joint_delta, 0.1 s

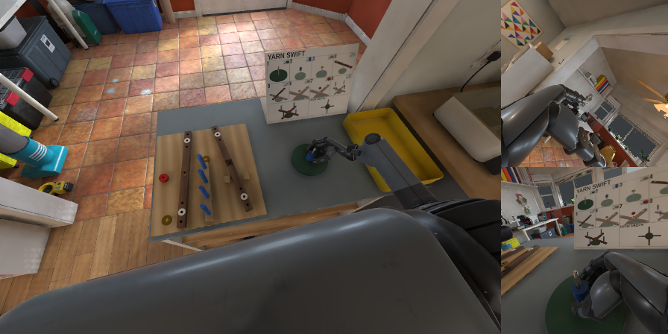R joints -14 44 4 90 102 -50 -17, 455 -371 43, 4 73 -68, 100 -4 2, 42, tips 17 17 123, 26 75 124, 6 76 124, -13 42 62. L joints -14 61 69 133 -138 64 -71, 437 460 693, 99 -13 1, -13 -96 -24, 96, tips 17 13 122, 29 -106 123, 6 -107 125, -18 -107 121. Torso joints 761. Base. Head -13 62. Camera 113 -15 697, 46 -11 -88, -23 -97 0

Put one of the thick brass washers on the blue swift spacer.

R497503502508499501507501t500500500i500500500m500500500r500499503 B500500500
